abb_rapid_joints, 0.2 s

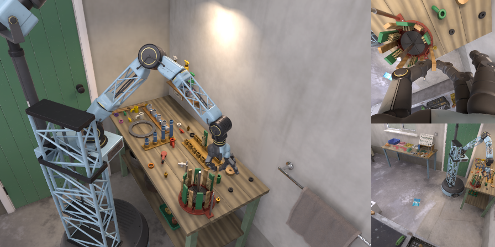R joints 46 40 -46 99 37 53 -41, 211 -679 261, 3 -6 -100, 42 -91 7, 3, tips 0 -14 175, 30 94 176, 0 13 177, -30 99 175. Torso joints 526. Base. Camera -801 -874 1291, 75 29 -59, 39 -92 5
MoveAbsJ [45.6,40.2,-45.7,98.9,37.3,52.9,-41.1], vmax, fine, tool0;
g_MoveTo 3.1;
Set_thumb [0.0,-13.6,175.0];
Set_index [30.3,93.9,176.0];
Set_middle [0.0,12.8,177.4];
Set_ring [-30.3,99.0,175.0];
Set_torso [526.0];
Set_base [0.0,0.0,0.0];

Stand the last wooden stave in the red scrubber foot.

MoveAbsJ [47.0,41.0,-43.6,100.9,39.7,48.9,-43.3], vmax, fine, tool0;
g_MoveTo 0.0;
Set_thumb [0.0,12.1,160.9];
Set_index [30.3,94.0,176.0];
Set_middle [0.0,-27.7,152.1];
Set_ring [-30.3,98.9,175.1];
